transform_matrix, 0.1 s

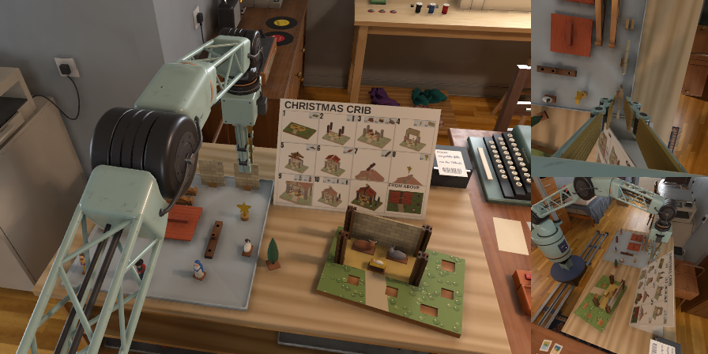R 1090 -65 112, 0 0 -100, 100 0 0, 24. Base. Camera 185 -286 888, 73 13 -67, 16 -99 -2
matrix: -0.004 1.000 -0.003 1.090 1.000 0.004 0.005 -0.065 0.005 -0.003 -1.000 0.112; gripper: 0.024
base: 0.000 0.000 0.000

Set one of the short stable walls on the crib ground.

matrix: -0.004 1.000 0.006 1.090 1.000 0.004 0.001 -0.065 0.001 0.006 -1.000 0.087
